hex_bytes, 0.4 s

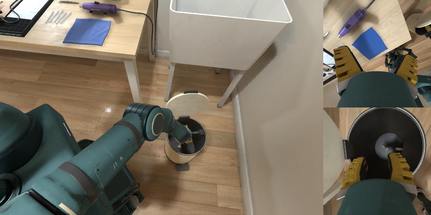R 173 877 297, 29 91 31, 29 23 -93, 47. L -234 269 755, 0 100 0, 62 0 -79, 87. Camera 1281, 2 88 47, 100 -3 0

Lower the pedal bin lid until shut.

84F7126A17838AE8127BE800800800800800800009
